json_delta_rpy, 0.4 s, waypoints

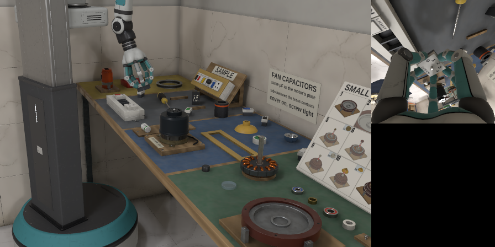R 161 -336 125, 11 -37 -92, -3 -93 37, 46, tips 0 -32 147, 28 -9 146, 17 24 147, -18 25 146, -28 -9 146. Base. Camera -968 -1680 544, 68 66 -32, 70 -72 2

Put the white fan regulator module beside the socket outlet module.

{"arm": {"position": {"x": -68.0, "y": 23.8, "z": -12.9}, "rotation": {"roll": 15.9, "pitch": 4.2, "yaw": -16.7}, "grip": 0.19, "thumb": {"thumb_x": 0.0, "thumb_y": 10.4, "thumb_z": -3.9}, "index": {"index_x": -11.3, "index_y": 3.1, "index_z": -4.5}, "middle": {"middle_x": -5.7, "middle_y": -11.9, "middle_z": -5.0}, "ring": {"ring_x": 4.2, "ring_y": -10.9, "ring_z": -4.1}, "little": {"little_x": 12.9, "little_y": 3.9, "little_z": -5.4}}}
